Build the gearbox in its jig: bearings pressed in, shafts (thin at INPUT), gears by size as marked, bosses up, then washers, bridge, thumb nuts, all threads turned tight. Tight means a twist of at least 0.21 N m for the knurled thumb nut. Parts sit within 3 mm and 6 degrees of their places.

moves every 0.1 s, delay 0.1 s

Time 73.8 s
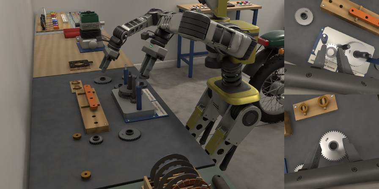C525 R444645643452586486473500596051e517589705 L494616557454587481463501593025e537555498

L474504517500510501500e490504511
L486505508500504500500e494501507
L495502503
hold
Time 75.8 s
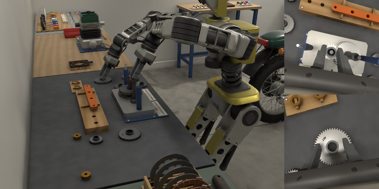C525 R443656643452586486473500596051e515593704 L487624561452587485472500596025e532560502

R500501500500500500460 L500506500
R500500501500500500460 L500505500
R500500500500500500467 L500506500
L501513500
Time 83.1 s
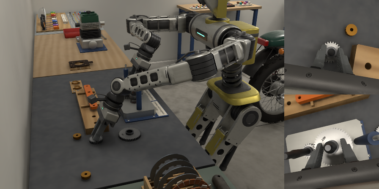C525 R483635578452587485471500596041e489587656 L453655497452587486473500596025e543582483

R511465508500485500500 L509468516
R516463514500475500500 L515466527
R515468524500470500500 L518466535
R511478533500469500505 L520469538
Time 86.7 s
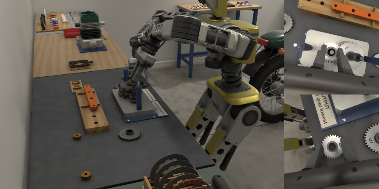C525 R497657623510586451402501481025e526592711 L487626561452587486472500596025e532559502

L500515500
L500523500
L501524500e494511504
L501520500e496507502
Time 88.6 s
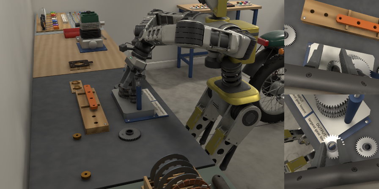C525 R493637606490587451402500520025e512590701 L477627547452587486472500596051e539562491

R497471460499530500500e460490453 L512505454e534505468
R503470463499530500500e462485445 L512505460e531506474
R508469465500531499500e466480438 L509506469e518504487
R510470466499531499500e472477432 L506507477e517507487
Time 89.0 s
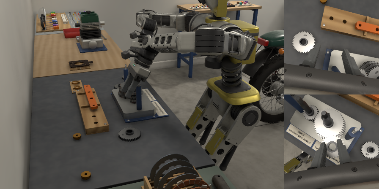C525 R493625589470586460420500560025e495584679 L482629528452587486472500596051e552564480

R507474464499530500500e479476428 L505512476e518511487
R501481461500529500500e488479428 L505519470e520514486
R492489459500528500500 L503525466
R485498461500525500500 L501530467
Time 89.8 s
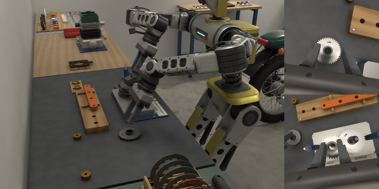C525 R487616562452586486472500596025e490576637 L483645506452587486472500596051e563574472

hold
L500499500
hold
hold
R500506500 L500510500
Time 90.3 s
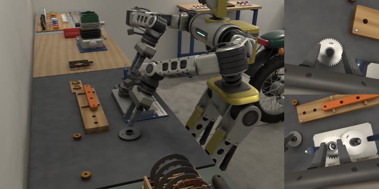C525 R487617562452586485471500596025e490576637 L483646506452587486472500596051e563575472

R500512499 L500521500
R500514499 L501525500e493508502
R500513500 L500521501e495506501
R500510501 L500514501e496505501
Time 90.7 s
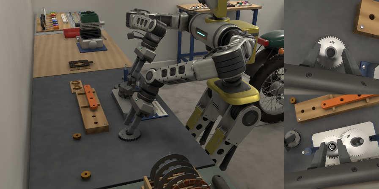C525 R487622561452586485471500596025e489579637 L483655506452587486472500596051e561578472

R500508500 L500508500e497503501
R501507500
R501506500 L501501500500500500460
R500505500 L500501500500500500460
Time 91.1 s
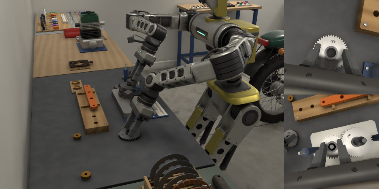C525 R487625561452586485471500596025e489580637 L483657506452587486472500596031e560578472

R500505500 L500500500500500500469
R500509500
R500513500
R500513500
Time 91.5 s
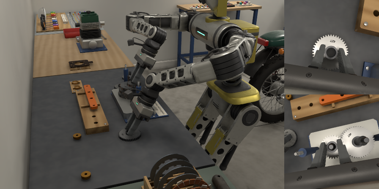C525 R487629561452586485471500596025e489582637 L483657506452587486472500596031e560578472

R501511500
R501507500
R500505500500500500511
hold
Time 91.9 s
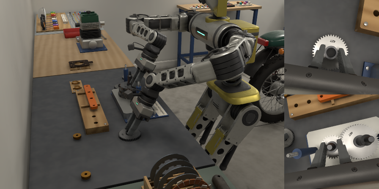C525 R487633561452586485471500596027e489584637 L483657506452587486472500596031e560578472

R500500500
hold
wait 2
R496489499
R491478499 L500498500
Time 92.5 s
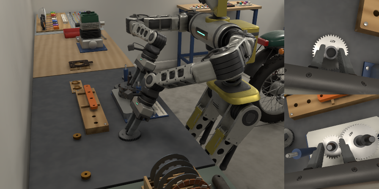C525 R487633561452586485471500596036e489583637 L483657506452587486472500596031e560578472

R480476501 L500487502
R471481506 L499473505
R467488519 L495459513
R469494531500500500510 L494453522e493478507
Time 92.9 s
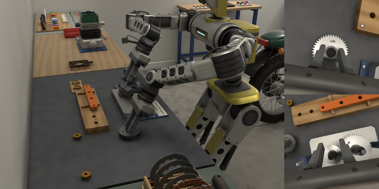C525 R478624563452587485471500596036e489580643 L483650507452587486472500596031e561575472

R472500541 L491453531e485476512
R476503545 L490457537e479477516
R480506548 L488464542e473479521
R483509548500501500500 L487470545e470480525
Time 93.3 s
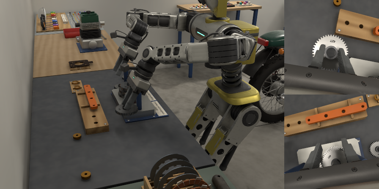C525 R467624580452587485471500596046e490581663 L479631521452587486472500596031e552565479

R486511549 L487475548e469482529
R490513549 L487477549e469484533
R497518547 L489479551e471486535
R504524544 L492479552e473487537
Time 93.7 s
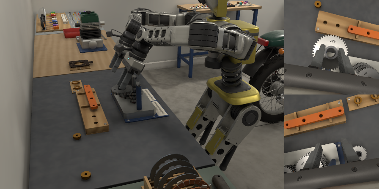C525 R462629601452587486472501596046e498585683 L474621541452587486472500596031e539558493

R510529538 L498482552e477487537
R514532531 L505486552e480488538
R514528522 L513494551e483491536
R512521515 L518500547e485495534
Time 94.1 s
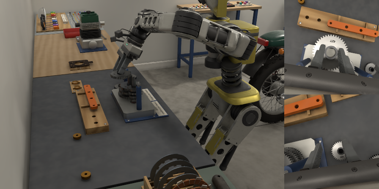C525 R466641616452587486472500596046e507589696 L475615564452587486472500596031e531554509

R507511507 L518504537e489497527
L515505526e493498520
R500500500 L509503513500499500500
hold
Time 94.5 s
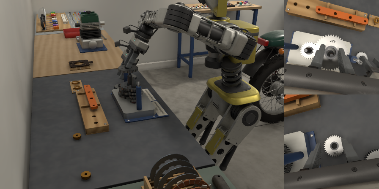C525 R469645619452587486472500596046e508590697 L482617578452587486472500596031e527553518

L500499500
hold
R500501500 L500500500
R500510500 L501505500
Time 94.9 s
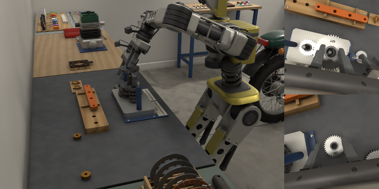C525 R469645619452587486472500596046e508590697 L482617578452587485471500596031e527553518

R499521501 L502511500
R499525501 L501514500
R500522501 L501512500
R500514501 L501509500
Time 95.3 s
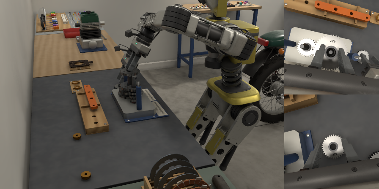C525 R468653619452587486472500596046e508594697 L482622578452587485471500596031e526555519

R500507500 L501508500
L500506500
R501501500500500500460 L500505500
R500500500500500500460 L500504500
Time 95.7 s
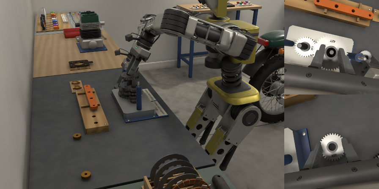C525 R468656619452587486472500596044e508595697 L482625578452587485471500596031e525557519

R500500500500500500471 L500504501
L501508501
L501512500
L501513500
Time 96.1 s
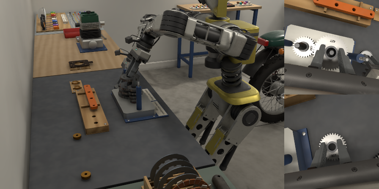C525 R468656619452587486472500596026e508595697 L482629578452587485471500596031e524559520

L500511500
L500507500
L500504500500500500510
hold
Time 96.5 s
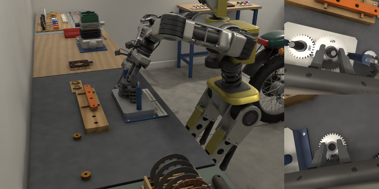C525 R468656619452587486472500596026e508595697 L482633578452587485472500596031e523561520

hold
hold
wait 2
L496489498
R500498500 L490479495
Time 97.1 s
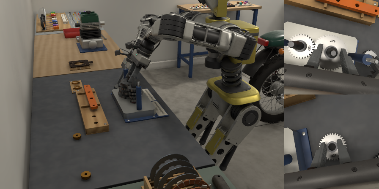C525 R468656619452587486472500596026e508595697 L482633578452587485472501596041e524560520

R500488499e499492501 L480478486
R498474497 L474485476
R495462492 L476493462501499500500e511498476
R492455485 L483500453500498500500e514501469
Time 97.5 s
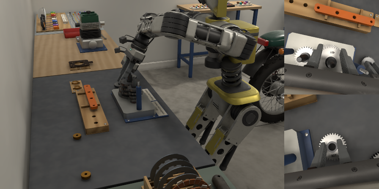C525 R468650619452587486472500596026e507591696 L473625571452587486471500596041e527558513

R489455475 L488504448500498500500e516504466
R488460467 L492507447500498500500
R489466461 L493509447500498501500
R492470457 L493510448500498501507
